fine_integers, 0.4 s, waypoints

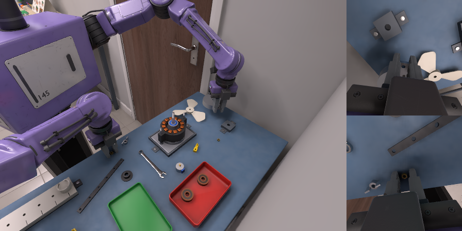R 293 -33 15, 0 0 -100, -38 -93 0, 21. L 593 300 69, 1 0 -100, -87 -50 0, 18. Base. Camera 646 -289 544, -29 67 -68, 91 41 1
29311,-3278,1505,-30836,6005,4,2073,59255,29957,6884,-27163,15777,-108,1757,0,0,0

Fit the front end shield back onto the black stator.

29257,-3298,1289,-30823,6017,-7,2073,50993,17725,15564,-22312,22133,90,0,0,0,-4
